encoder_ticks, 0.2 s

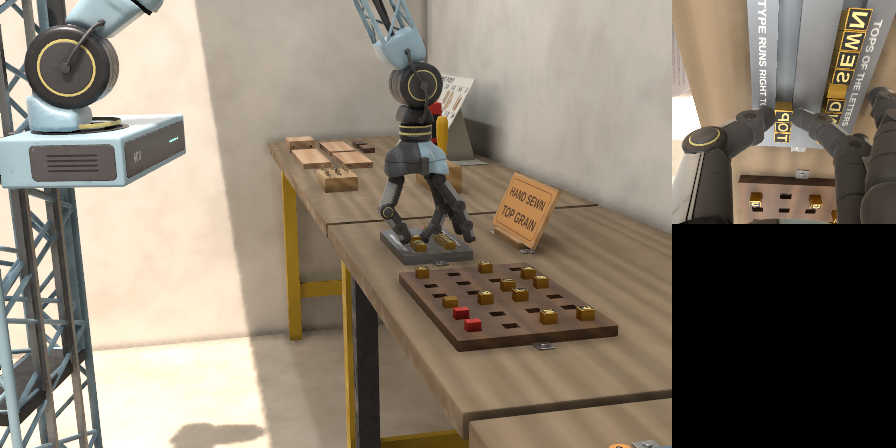R joints -13 41 3 115 -4 25 2, 628 155 29, 0 0 -100, 96 28 0, 15, tips 0 -21 175, 30 97 176, 0 17 178, -30 95 176. Torso joints 555. Camera 630 -1322 402, -10 97 -23, 99 9 -3
1900,2515,2078,3351,2007,2329,2074,15,0,-21,175,30,97,176,0,17,178,-30,95,176,555

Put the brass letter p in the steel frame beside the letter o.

1901,2518,2078,3351,2006,2326,2073,0,0,-15,174,30,97,176,0,7,174,-30,95,176,555
